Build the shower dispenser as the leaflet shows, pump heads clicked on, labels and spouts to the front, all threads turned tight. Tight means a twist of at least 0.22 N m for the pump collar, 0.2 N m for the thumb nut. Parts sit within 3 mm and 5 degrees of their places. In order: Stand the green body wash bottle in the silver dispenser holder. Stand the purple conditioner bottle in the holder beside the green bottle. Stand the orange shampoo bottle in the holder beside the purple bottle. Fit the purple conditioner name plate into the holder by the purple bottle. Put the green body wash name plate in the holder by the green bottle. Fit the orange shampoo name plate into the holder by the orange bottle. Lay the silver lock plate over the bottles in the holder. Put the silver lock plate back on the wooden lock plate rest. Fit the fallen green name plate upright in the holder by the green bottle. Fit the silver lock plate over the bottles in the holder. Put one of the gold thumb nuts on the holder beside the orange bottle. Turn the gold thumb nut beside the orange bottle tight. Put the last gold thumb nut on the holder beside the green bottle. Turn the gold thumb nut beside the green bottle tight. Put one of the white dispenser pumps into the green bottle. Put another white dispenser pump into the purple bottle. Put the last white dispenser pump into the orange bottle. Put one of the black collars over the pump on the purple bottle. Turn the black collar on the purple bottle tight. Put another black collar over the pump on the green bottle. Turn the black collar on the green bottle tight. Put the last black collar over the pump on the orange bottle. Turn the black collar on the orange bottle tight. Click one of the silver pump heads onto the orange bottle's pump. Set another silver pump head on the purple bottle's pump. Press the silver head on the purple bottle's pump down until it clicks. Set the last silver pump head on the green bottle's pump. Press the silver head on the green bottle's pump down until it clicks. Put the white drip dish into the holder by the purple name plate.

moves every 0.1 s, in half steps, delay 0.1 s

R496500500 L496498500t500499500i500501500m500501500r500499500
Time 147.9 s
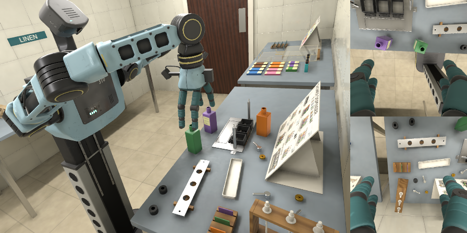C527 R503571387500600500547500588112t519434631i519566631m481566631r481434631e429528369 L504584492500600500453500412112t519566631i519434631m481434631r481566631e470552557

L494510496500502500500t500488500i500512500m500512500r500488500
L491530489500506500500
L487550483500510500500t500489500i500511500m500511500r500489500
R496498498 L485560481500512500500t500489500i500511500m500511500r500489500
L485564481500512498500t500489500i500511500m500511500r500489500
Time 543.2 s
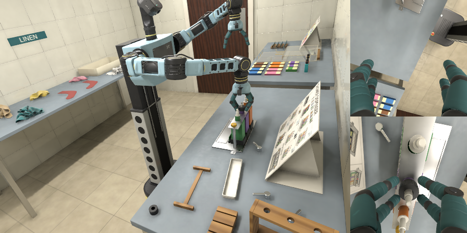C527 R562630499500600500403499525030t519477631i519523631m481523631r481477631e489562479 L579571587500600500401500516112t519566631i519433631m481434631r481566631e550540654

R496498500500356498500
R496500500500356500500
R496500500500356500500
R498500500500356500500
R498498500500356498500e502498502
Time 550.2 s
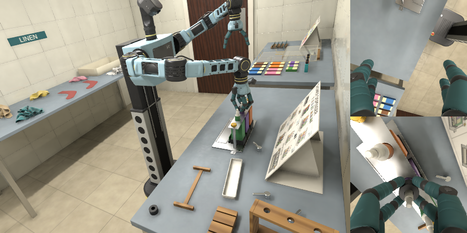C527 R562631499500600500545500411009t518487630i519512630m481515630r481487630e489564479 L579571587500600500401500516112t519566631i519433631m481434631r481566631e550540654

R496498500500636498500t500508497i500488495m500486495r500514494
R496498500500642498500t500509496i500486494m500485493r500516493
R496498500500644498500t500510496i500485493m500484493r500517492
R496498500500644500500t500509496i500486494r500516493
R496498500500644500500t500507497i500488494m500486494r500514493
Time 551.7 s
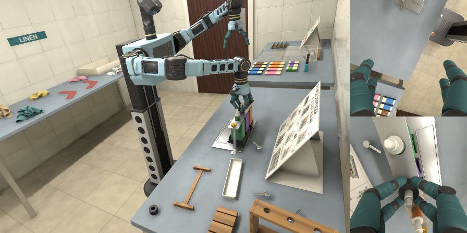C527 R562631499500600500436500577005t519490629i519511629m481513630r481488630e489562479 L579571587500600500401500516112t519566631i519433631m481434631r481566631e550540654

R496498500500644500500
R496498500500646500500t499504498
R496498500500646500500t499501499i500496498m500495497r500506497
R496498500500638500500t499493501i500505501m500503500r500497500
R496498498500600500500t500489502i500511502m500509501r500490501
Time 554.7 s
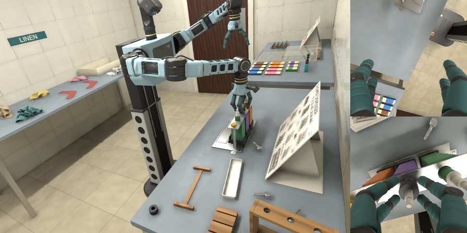C527 R562631500500600500432500427030t519477631i519523631m481523631r481476631e489564479 L578571587500600500401500516112t519566631i519433631m481434631r481566631e550540654

R496498500500352498500
R498498500500378498500t500505500i500495500m500495500r500505500e502496502
R498498498500422500500t500505500i500495500m500495500r500504500
R498498498500462500500t500505500i500495500m500495500
Rt500503499i500496499m500496499r500505499
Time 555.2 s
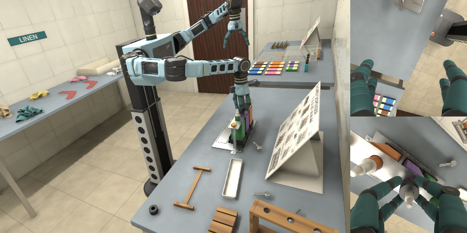C527 R562631500500600500515500401019t519483631i519518631m481518631r481484631e489563479 L578571587500600500401500516112t519566631i519433631m481434631r481566631e550540654

R496498500500520500500t500507497i500489496m500489496r500512496
R496498500500568500500t500509496i500485494m500485494r500517493
R496498500500610500500i500486494
R496498500500634500500m500486494
R496498500500644498500t499508496i500486493m500485493r500516492
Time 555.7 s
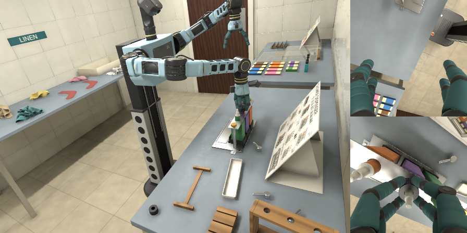C527 R562631499500600500493500400008t519488630i519512630m481513630r481489630e489563479 L579571587500600500401500516112t519566631i519433631m481434631r481566631e550540654

R496498500500646498500t499509496i500484492m500483492r500518491
R496498500500648500500t499510496i500482492m500481491r500520490
R498498500500648500500
R498498500500648500500i500483491
R498498500500648500500
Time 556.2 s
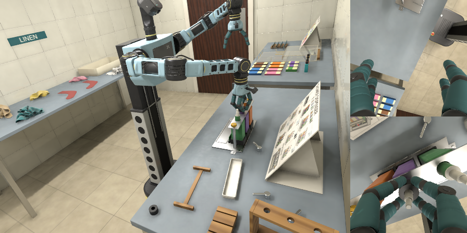C527 R562632499500600500412500453006t519489629i519511630m481512630r481489630e489563479 L579571587500600500401500516112t519566631i519433631m481434631r481566631e550540654

R496498500500648500500
R496498500500650500500
R496498500500650500500
R496498500500650500500e504494504
R496498500500648500500
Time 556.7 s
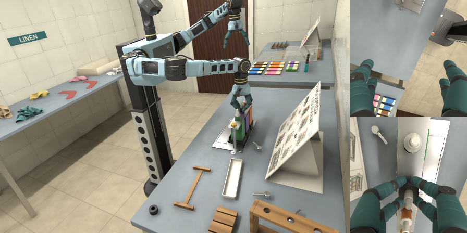C527 R562632499500600500415500552006t519489629i519511629m481512630r481489630e489563479 L579571587500600500401500516112t519566631i519433631m481434631r481566631e550540654

R496498500500648500500
R498498500500624500500
R498496500500580500500t500505498i500490496m500489495r500512495
Rt500506498i500489496m500488495r500513494
Rt500507497i500488495m500486494r500514493
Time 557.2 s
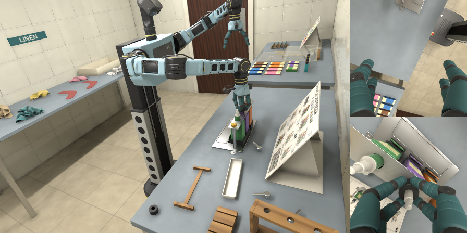C527 R562632499500600500488500599005t519489629i519510629m481512630r481491630e489562479 L579571587500600500401500516112t519566631i519433631m481434631r481566631e550541654

Rt499509496i500487493m500484492r500515492
Ri500487494m500484493r500515493
Rt500507498i500490496m500488495r500511495
Rt500502500i500497499m500496499r500504499
Rt500499500i500501500m500501500r500499500
Rt500497500i500503500m500503500r500497500
R496498500t500495500i500505500m500505500r500495500
Rt500489500i500513500m500510500r500486500
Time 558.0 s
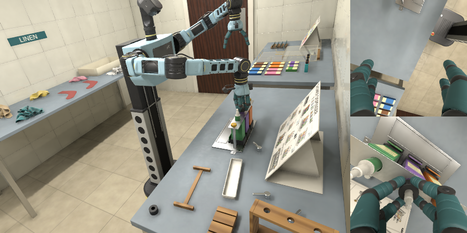C527 R562632499500600500494500600008t519486630i519511629m481514630r481490630e489562479 L578571587500600500401500516112t519566631i519433631m481434631r481566631e550540654

Rt499487501i500516502m500511501r500483501
Rt499493501i500516502m500507501r500483501
Rt499499501i500506501m500503501r500494501
Ri500500501r500501500
Rt500501500i500497500
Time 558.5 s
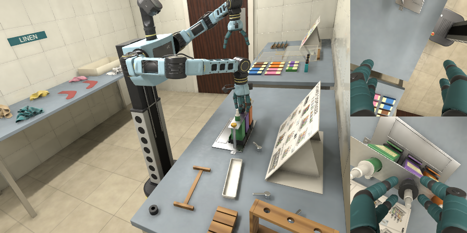C527 R562632499500600500495500600034t518476631i519526631m481525631r481474631e489562479 L579571587500600500401500516112t519566631i519433631m481434631r481566631e550540654

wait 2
R498476500
R496452500t500494500i500506500m500506500r500494500
R494430496t500493500
R487420489500498500500
R466428470500492500500
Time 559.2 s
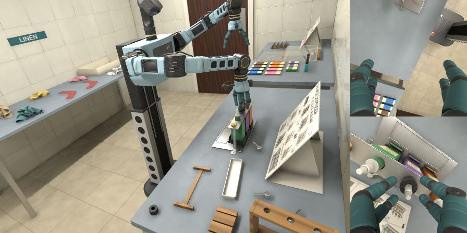C527 R562626499500600500495500600040t518472631i519528631m481528631r481472631e488559479 L579571587500600500401500516112t519566631i519433631m481434631r481566631e550540654

R439442446500484500500
R413466422500478500500
R396488405502474500500
R386506397502470500500
R384518396502468502500e384502429
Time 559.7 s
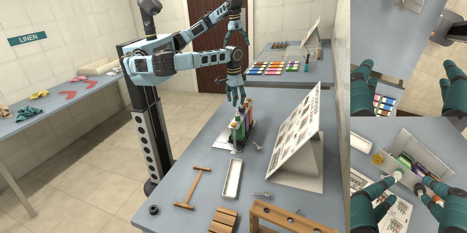C527 R550616488501600500484501599044t518469631i519530631m481530631r481470631e476553466 L579571587500600500401500516112t519566631i519433631m481434631r481566631e550540654

R384526396500468502500
R384530396500470502500
R384534396500470502500
R384538396500470502500
R384540396500470502500
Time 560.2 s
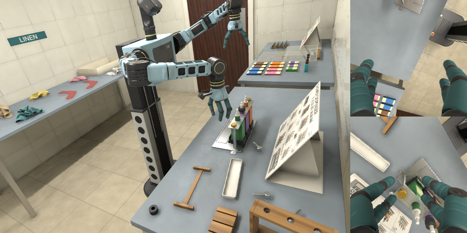C527 R528620467501600500464500593044t518469631i519530631m481530631r481470631e452555454 L578571587500600500401500516112t519566631i519433631m481434631r481566631e550540654

R386542399500470502500
R386542401498470502500
R388544401498470502500
R388546401498470500500
R388546401500470500500
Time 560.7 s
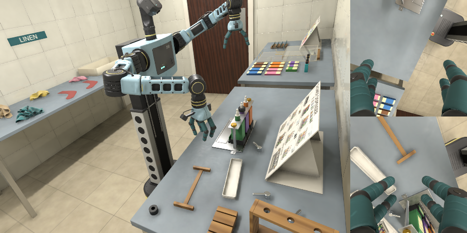C527 R505629446501600501445500583044t518469631i519530631m481530631r481470631e430559451 L578571587500600500401500516112t519566631i519433631m481434631r481566631e550540654

R390548401498470500500
R390548401498470502500
R390550401498470502500
R390550401498470500500
R390552403498470500500
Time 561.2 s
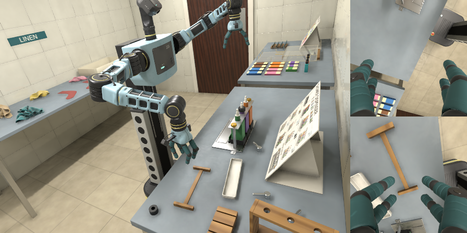C527 R484639426500600501429500570045t518469631i519530631m481530631r481470631e415562453 L578571587500600500401500516112t519566631i519433631m481434631r481566631e550540654

R392554403498470500500
R392558403498472500500
R396558405498472500500e512508495
R409558418498476500500e527510492
R426550433496480500500
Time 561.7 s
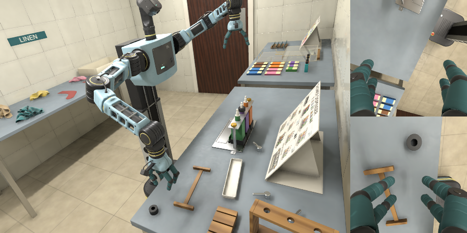C527 R462651406501600502416500554045t518469631i519530631m481530631r481470631e412564454 L578571587500600500401500516112t519566631i519433631m481434631r481566631e550540654

R453534457496486502500
hold
hold
hold
hold
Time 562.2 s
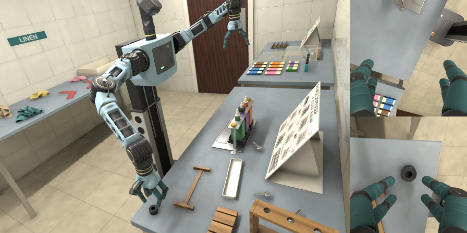C527 R452658397500600500411500546045t518469631i519530631m481530631r481470631e416566453 L578571587500600500401500516112t519566631i519433631m481434631r481566631e550540654

hold
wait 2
R502500504
hold
hold
R500498504
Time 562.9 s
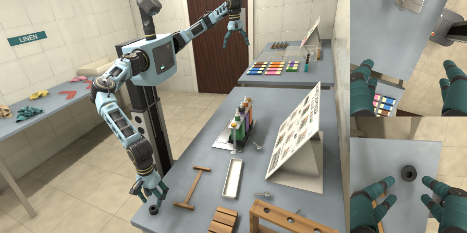C527 R452658397500600500411500546045t518469631i519530631m481530631r481470631e416566453 L578571587500600500401500516112t519566631i519433631m481434631r481566631e550540654

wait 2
R500516504
R498536504
R498548504
R500548502
R500532502
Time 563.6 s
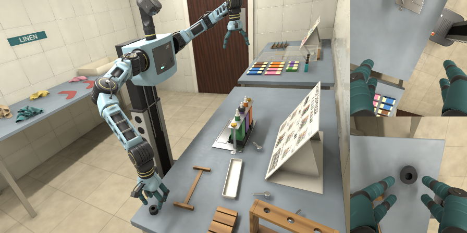C527 R452662397500600500411500546045t518469631i519530631m481530631r481470631e418567453 L578571587500600500401500516112t519566631i519433631m481434631r481566631e550540654

hold
hold
R500500502t500506500i500495500m500494500r500506500
Rt500510500r500510500
Rt500505500i500495500m500494500r500505500
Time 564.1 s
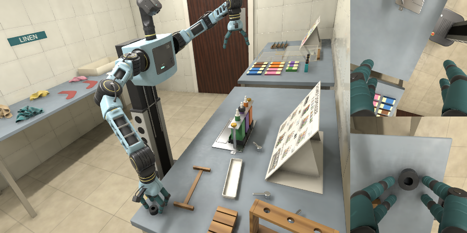C527 R452667397500600500411500546043t518471631i519529631m481529631r481471631e420569453 L578571587500600500401500516112t519566631i519433631m481434631r481566631e550540654

Rt500505500i500495500m500494500r500505500
Ri500495500
Rt500507498i500489497m500489496r500510497
Rt500519493i500471488m500472487r500528488
Rt500528486i500459476m500462476r500538477
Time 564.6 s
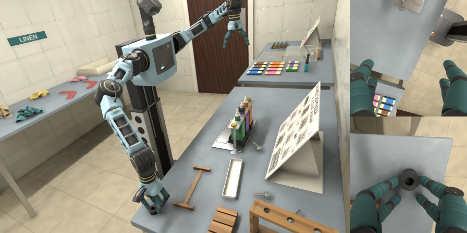C527 R453667397500600500411500546029t518478631i519524631m481520631r481480630e421569453 L578571587500600500401500516112t519566631i519433631m481434631r481566631e550540654

Rt500523490i500465482m500476486r500525486
Rt500517493i500472487m500491495r500510495
Rt500511496i500479492m500498499r500503499
Rt500508498i500484495m500502502r500499501
Rt500507498i500486496m500503502r500497502
Ri500487496m500503501r500497501
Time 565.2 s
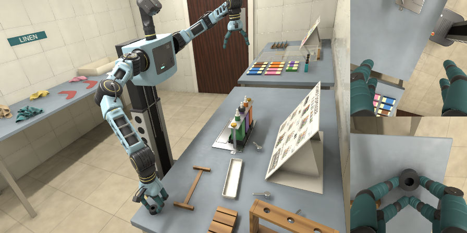C527 R453667397500600500411500546027t518479630i519523631m481507626r481494626e421569453 L578571587500600500401500516112t519566631i519433631m481434631r481566631e550540654

Rt500507498i500489496m500503501r500496501
R502488506500496500500t500505498i500491497m500504501r500495501
R509468511500490500500t500507499i500488497m500502501r500498501
R528452526500472500500t500509498i500484495m500497499r500504499
R555440548500448500500t500514495i500477491m500489495r500511495
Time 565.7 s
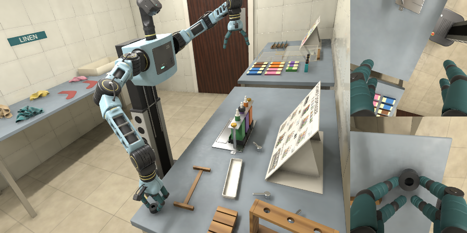C527 R453664398500600500410500543028t518479631i519523631m481511627r481489628e420568453 L578571587500600500401500516112t519566631i519433631m481434631r481566631e550540654

R578436567500426500500t500513495i500479492m500491496r500509496
R595434580500410500500t500510496i500483494m500498499r500502499
R605436589500402500500t500508498i500487496m500503501r500497501
R608438593502398500500t500507499i500488497m500504502r500496502
R610438593502396500500t500508498i500487496m500502501r500498501
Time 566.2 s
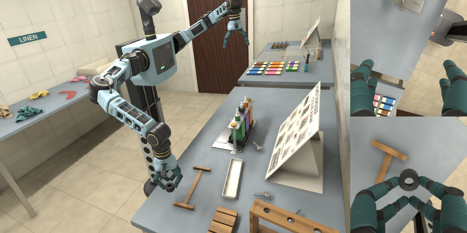C527 R470652412500600499401500490028t518479630i519523631m481508626r481492626e415564454 L578571587500600500401500516112t519566631i519433631m481434631r481566631e550540654

R612440593502394500500t500509497i500486495m500499500r500501500
R612442593502394500500t500508498i500487496m500500501r500500499e553486487
R612442595502394498500t500507498i500488496m500501500r500499500e561482488
R610442595500394500500t500506498i500489497m500503501r500497501
R610442595500394500500i500490498m500503501r500497502
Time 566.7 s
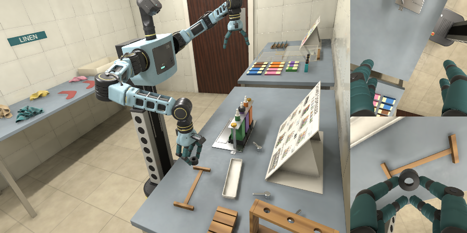C527 R493640430500600500434500425028t518479630i519523631m481509627r481491627e422562452 L578571587500600500401500516112t519566631i519433631m481434631r481566631e550540654

R610444595500394500500i500490497r500498501
R610444593502394500500t500509498i500486496m500498499r500502499
R612446593502394500500i500484495m500495498r500505498
R612446593502394498500t500512497i500481494m500493498r500507498e603480513
R612446595502394498500t500511497i500483495m500496499r500504499e607480521
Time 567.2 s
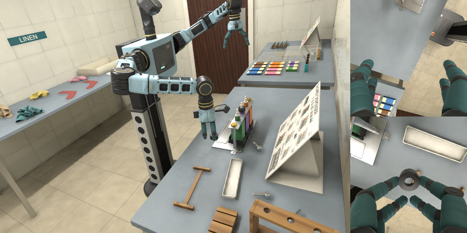C527 R516629449499600500502500400028t518479631i519523631m481508627r481492627e439559451 L578571587500600500401500516112t519566631i519433631m481434631r481566631e550540654

R610446595502392498500t500509498i500486496m500501501r500499501e610478529
R610446595500394500500t500506499i500489497m500505502r500495502
R608446593500394498500t500505499i500492498m500507502r500493502
R599452586500404498500t500504499i500494498m500507502r500493502
R582460571500418498500t500503499i500495499m500506502r500494502
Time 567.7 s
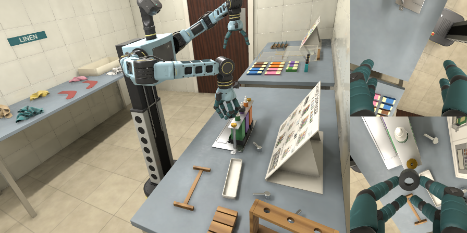C527 R539619467499600500569500428028t518479631i519523631m481512628r481488628e461554457 L578571587500600500401500516112t519566631i519433631m481434631r481566631e550540654

R559472552500442498500i500495499m500505501r500495501
R532484530m500503501r500497501
Rt500506499i500491498m500498500r500502500
Rt500509498i500486496m500492498r500508498
R498498500500498500500t500511497i500482495m500489496r500511496
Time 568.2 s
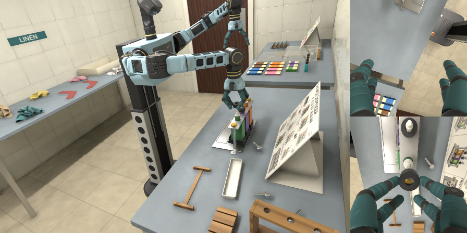C527 R549614476500600500588500453029t518479631i519524631m481516630r481484630e473553464 L579571587500600500401500516112t519566631i519433631m481434631r481566631e550540654

Rt500508498i500486496m500494498r500505498
Rt500506498i500489497m500501500r500499500
Rt500504499i500492498m500506502r500494502
Rt500503499i500494498m500507502r500493502
Ri500495499m500506502r500494502
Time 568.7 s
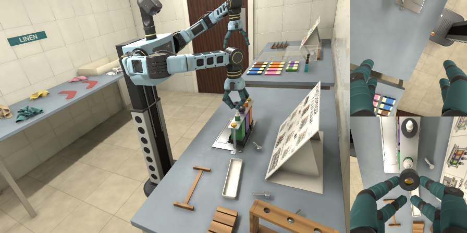C527 R549614476500600500589500454028t518479631i519523631m481512628r481488628e473553464 L579571587500600500401500516112t519566631i519433631m481434631r481566631e550540654

R494498498t500503499i500496499m500505501r500495501
Rm500503501r500497501
R494500498t500505499i500492498m500499500r500501500
Rt500507498i500487497m500494498r500506498
Rt500510497i500484495m500490497r500510497
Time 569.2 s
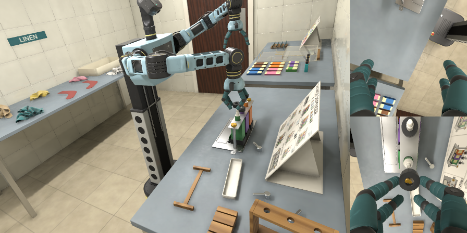C527 R548614475500600500589500454029t518479631i519524631m481516630r481484630e473553464 L578571587500600500401500516112t519566631i519433631m481434631r481566631e550540654

Rt500508498i500486496m500494498r500506498
Rt500506498i500490497m500500501r500500501
R498500502t500504499i500493498m500506502r500494502
R501508512502500498500t500503499i500494499m500507502r500493502
R506518524i500495499m500506501r500494501
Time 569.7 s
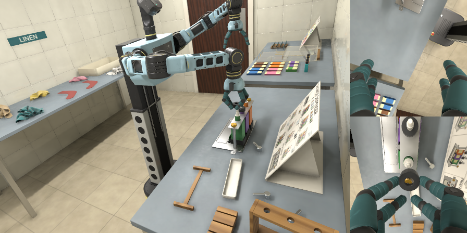C527 R548614476500600500589500454029t518479631i519524631m481513629r481487629e473553464 L578571587500600500401500516112t519566631i519433631m481434631r481566631e550540654

R506528524504500498500t500502500i500496499m500504501r500496501
R505532516502500498500t500504499i500493498m500501500r500499500
R499536508t500507498i500488497m500494498r500506498
R498536502t500509497i500486496m500492497r500508497
R496534500
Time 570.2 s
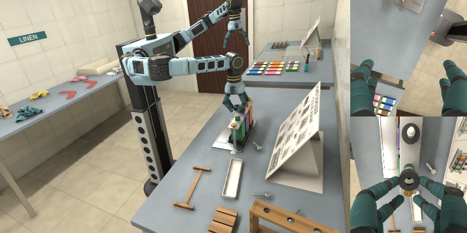C527 R550621479501600502589500454028t518479631i519523631m481514629r481486629e474556464 L579571587500600500401500516112t519566631i519433631m481434631r481566631e550540654

R496532500t500508498i499488496m500497499r500503499
R498526502t500506499i499489497m500501501r500499501
R498518502500502500500t500505499i499491498m500504502r500497502
R494514504500520500500t500505499i499493498m500505502r500495502
R490510505500546500500t500504499i499494499m500505502r500495502
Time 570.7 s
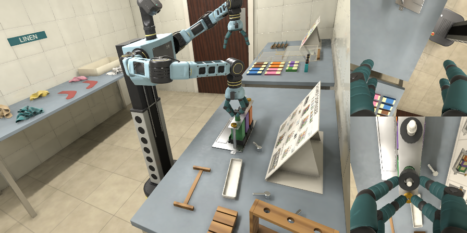C527 R550626479501600502588500453028t518479631i519523631m481512629r481488629e475559465 L578571587500600500401500516112t519566631i519433631m481434631r481566631e550540654

R487508509500576500500t500503499i499495499m500505501r500495501
R485506513500600500500i499496499r500496501e496494498
R487506515500614500500t500502500i499496499m500503501r500497501e500492500
R489504517500620500500t500504499i499493498m500499500r500501500
R491502517500610500500t500508498i499488497m500493498r500507498
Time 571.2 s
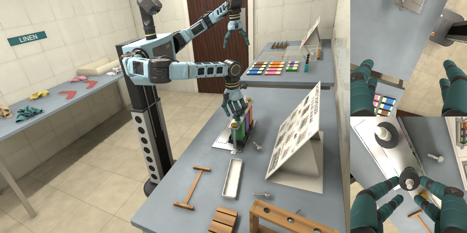C527 R548628481501600501548500412030t518478631i519524631m481518630r481483630e474558464 L578571587500600500401500516112t519566631i519433631m481434631r481566631e550540654

R495500516500592500500i499487496
R495500510500562500500t500507498i499489497m500496498r500504498
R496500506500534500500t500505499i499492498m500501500r500499500
Rt500504499i499493498m500504501r500496501
Rt500503499i499495499m500505502r500495502
